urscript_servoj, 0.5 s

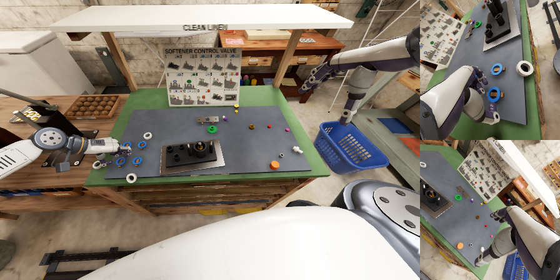R joints 72 111 -23 140 -69 86 -141, 290 -346 1195, 0 0 -100, 100 0 0, 96, tips 15 -12 123, 21 106 124, 4 106 125, -13 107 122, -28 104 102. L joints 76 62 -93 96 113 -50 -55, 518 253 870, 0 0 -100, -26 96 0, 29, tips 16 -17 107, 16 -77 108, 6 -43 74, -10 -40 66, -21 -39 59. Torso joints 692. Base. Head -18 53. Camera 121 -23 1395, 58 -19 -79, -31 -95 0
servoj([1.2637, 1.9316, -0.4018, 2.4353, -1.1957, 1.5040, -2.4681]) # right
rq_move(0) # right
set_thumb([0.015, -0.012, 0.123]) # right
set_index([0.021, 0.106, 0.124]) # right
set_middle([0.004, 0.106, 0.125]) # right
set_ring([-0.013, 0.107, 0.122]) # right
set_little([-0.028, 0.104, 0.102]) # right
servoj([1.3290, 1.0881, -1.6274, 1.6678, 1.9698, -0.8685, -0.9629]) # left
rq_move(179) # left
set_thumb([0.016, -0.017, 0.107]) # left
set_index([0.016, -0.077, 0.108]) # left
set_middle([0.006, -0.043, 0.074]) # left
set_ring([-0.010, -0.040, 0.066]) # left
set_little([-0.021, -0.039, 0.059]) # left
set_torso([0.692])
set_base([0.000, 0.000, 0.0000])
set_head([-0.3107, 0.9184])

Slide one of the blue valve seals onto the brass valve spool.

servoj([1.2631, 1.9310, -0.4003, 2.4348, -1.1953, 1.5051, -2.4680]) # right
servoj([1.3271, 1.0735, -1.6685, 1.6491, 1.9801, -0.8321, -0.9884]) # left
rq_move(178) # left
set_thumb([0.015, -0.017, 0.107]) # left
set_index([0.016, -0.078, 0.107]) # left
set_little([-0.021, -0.040, 0.059]) # left
